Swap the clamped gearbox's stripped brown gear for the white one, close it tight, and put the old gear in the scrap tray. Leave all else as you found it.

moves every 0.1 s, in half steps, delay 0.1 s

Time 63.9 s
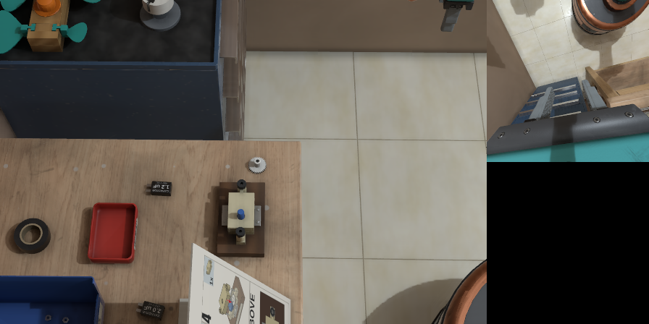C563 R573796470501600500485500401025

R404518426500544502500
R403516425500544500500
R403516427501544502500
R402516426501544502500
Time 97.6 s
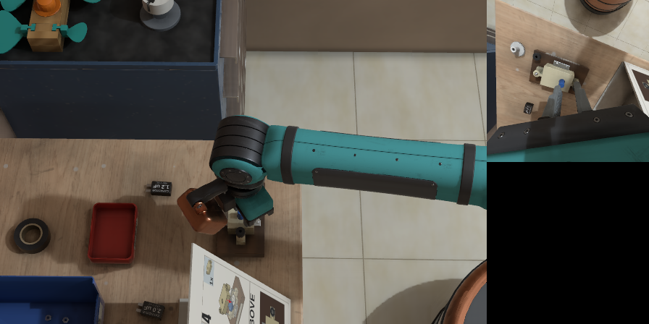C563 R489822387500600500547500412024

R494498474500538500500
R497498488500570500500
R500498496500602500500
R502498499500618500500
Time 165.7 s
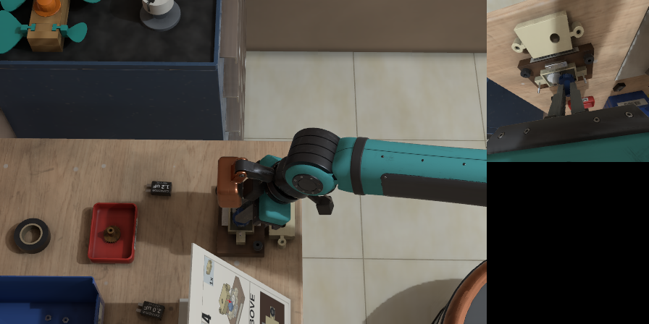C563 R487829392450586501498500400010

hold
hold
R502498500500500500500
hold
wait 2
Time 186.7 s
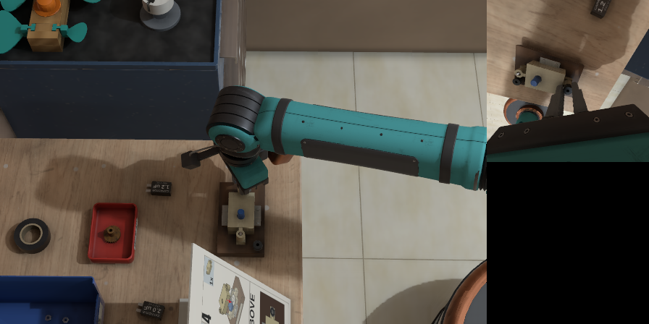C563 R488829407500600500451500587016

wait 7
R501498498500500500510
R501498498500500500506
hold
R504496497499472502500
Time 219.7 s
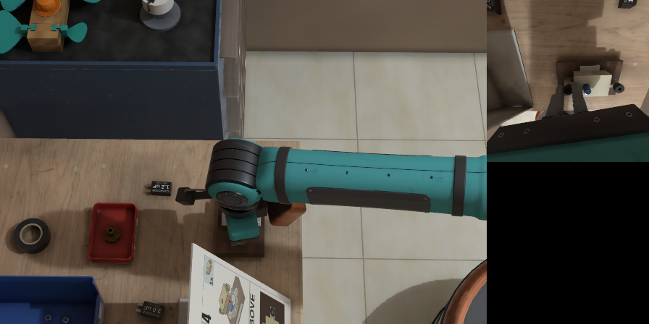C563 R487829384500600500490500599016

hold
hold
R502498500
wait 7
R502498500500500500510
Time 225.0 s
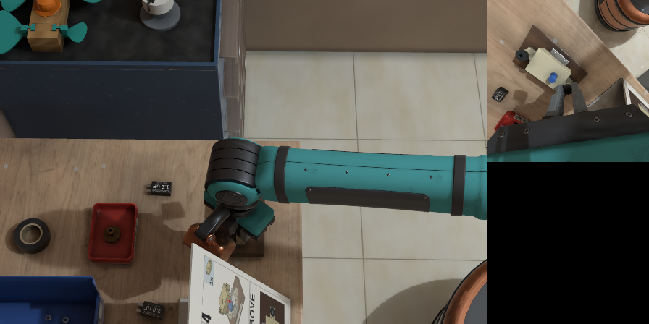C563 R488829384500600500569500428016

R500498500501618501500
R500498500500626500500
R500498500502628501500
R500498500502628501500
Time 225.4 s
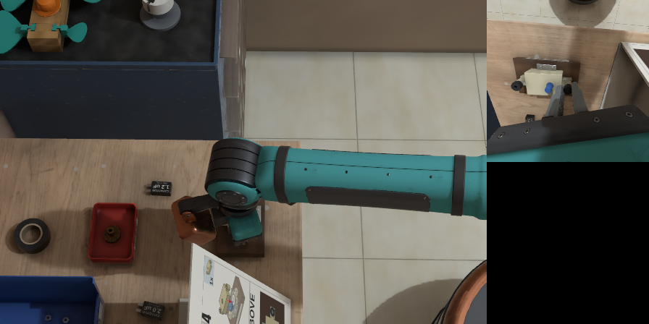C563 R488829384501600500498500400016

R500498500502628502500
R500498500502628502500
R500498500503628501500
R500498500500628500500
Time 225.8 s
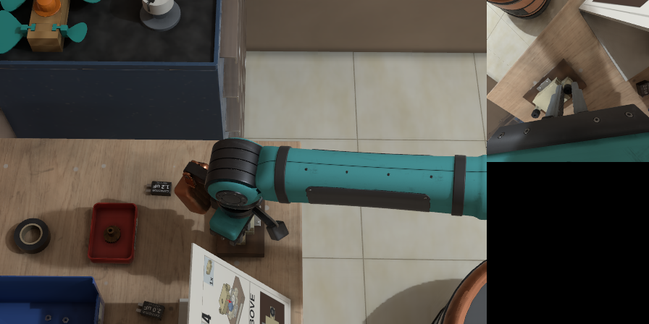C563 R488829384500600500434500425016

R501498502501628502500
R502498501502628501500
R502498501502628501500
R502498501500628500500
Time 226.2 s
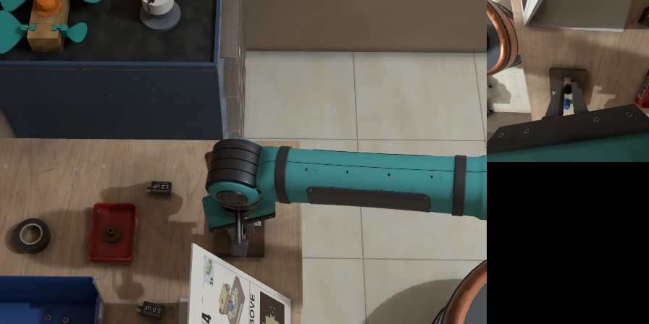C563 R487829384500600500400500494016

R502498500500628500500
R502498502500628500500
R503498501502628499500
R503498501502628499500
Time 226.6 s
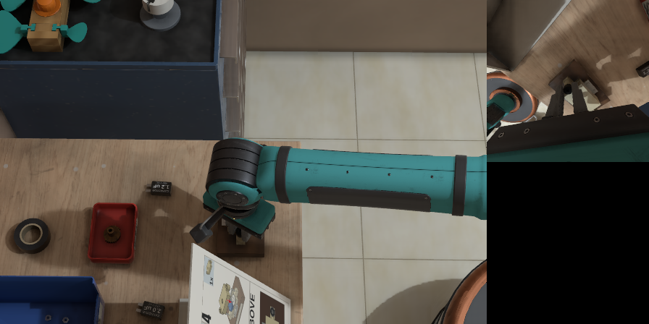C563 R487829384500600500426500568016

R501498501501628499500
R502498501500618500500
R502498501500580500500
hold
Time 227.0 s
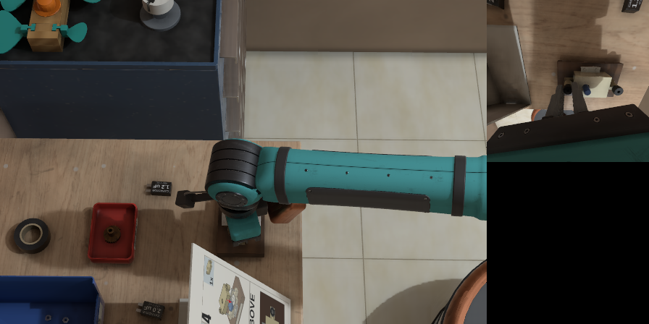C563 R487829384500600500488500599016

hold
hold
R502498500500500500510
R502498500500500500506
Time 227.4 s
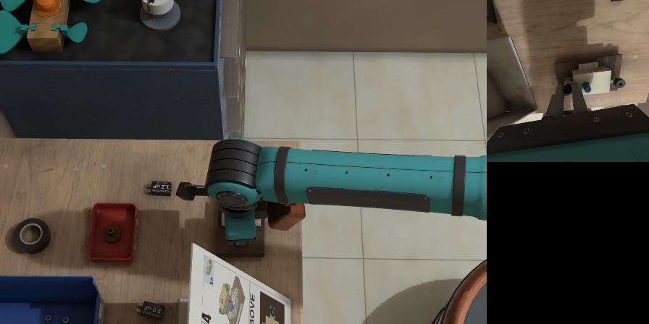C563 R487829384500600500493500600022

R502498500500498500500
R502496498500470500500
R502496498500428500500
R502496498500392500500
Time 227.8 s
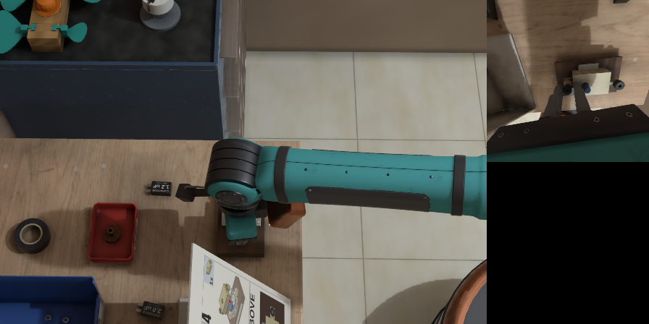C563 R487829384500600500476500597022

R502498499500376500500
R503498499500372500500
R503498500500372500500
R501498499500372500500
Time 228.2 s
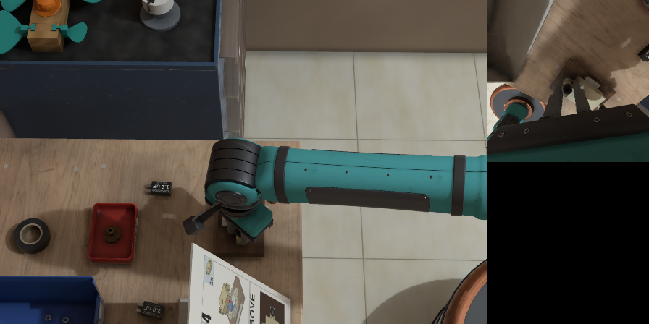C563 R487829384500600500415500552022

R502498499500372500500
R502498499500372500500
R502496500500372502500
R502496500500372502500
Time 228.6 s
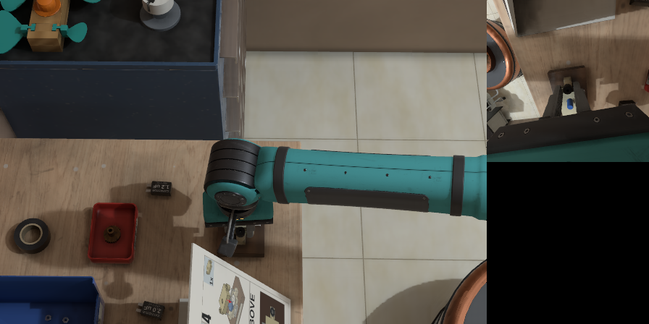C563 R487829384501600500403501475022

R502496499500372502500
R503498499500372500500
R501498498500372500500
R502498499500372500500
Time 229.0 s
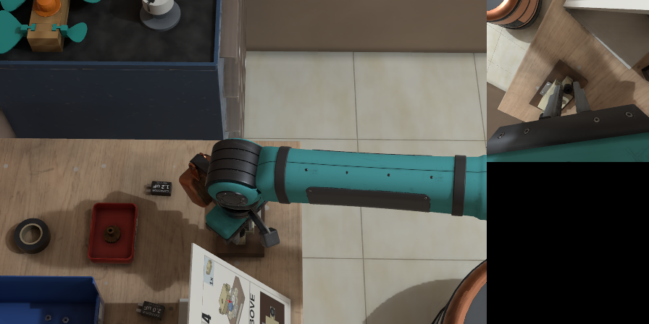C563 R487829384500600500459500409022

R502498499500372500500
R502498499500372500500
R502498500498372500500
R502498498498372500500
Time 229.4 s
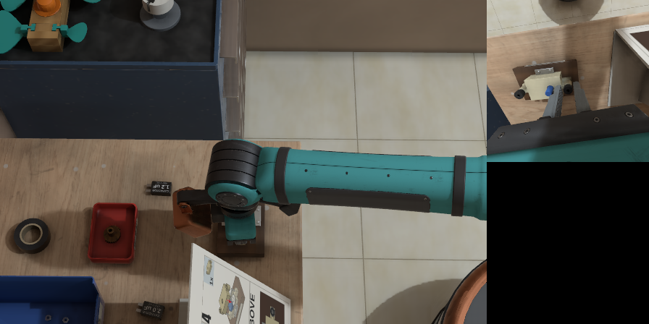C563 R487829384500600500528500404022

R502498499500374500500
R503496499500400500500
R503496500500442500500
hold
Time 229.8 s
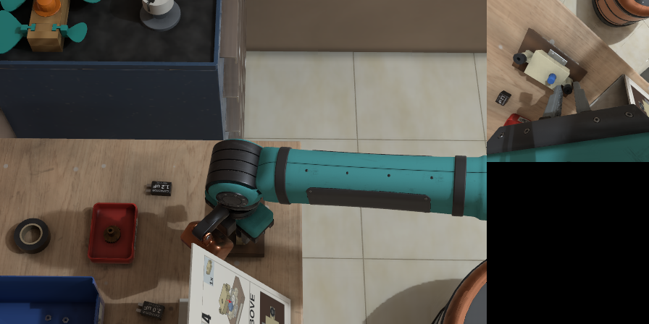C563 R488829384500600500579500439022

hold
R502498499
hold
hold
R502498499500500500489
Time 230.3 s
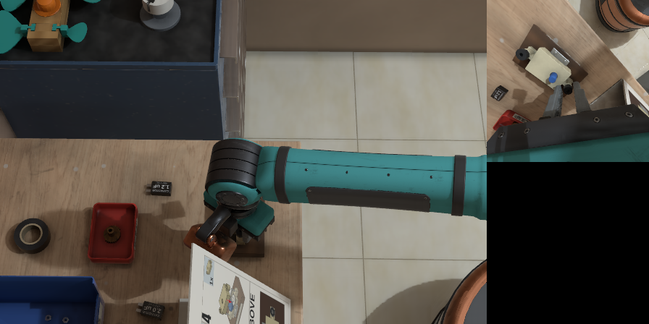C563 R487829384500600500580500440022

hold
hold
hold
R502498499500510500500
R502498499500550500500
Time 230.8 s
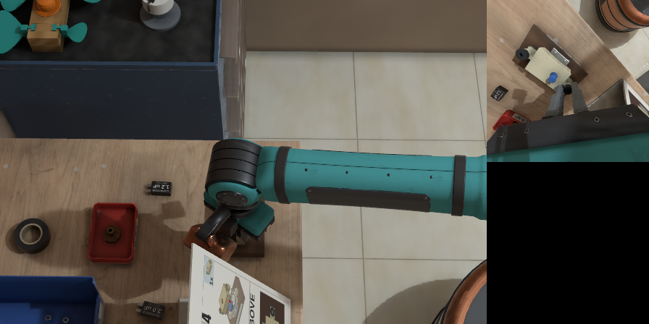C563 R488829384500600500578500438016

R502498499500592500500
R501498499500620500500
R501498498502626501500
R500498500502626501500
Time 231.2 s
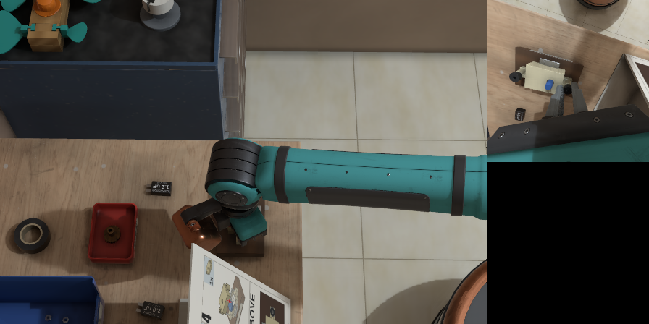C563 R488829384500600500528500404016

R500498500502628501500
R502498500500628500500
R502498500500628500500
R502498499501628502500
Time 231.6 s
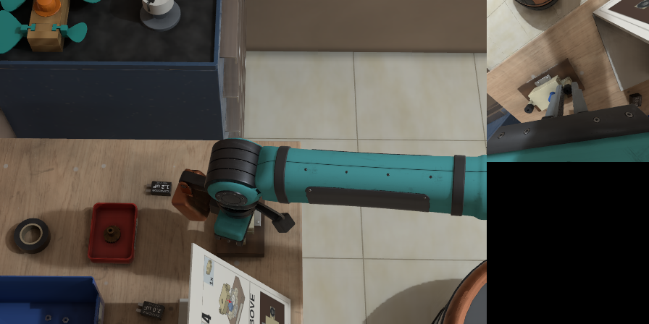C563 R488829384500600499451500413016

R502498499503628501500
R502498499502628499500
R500498500501628498500
R502498501500628500500
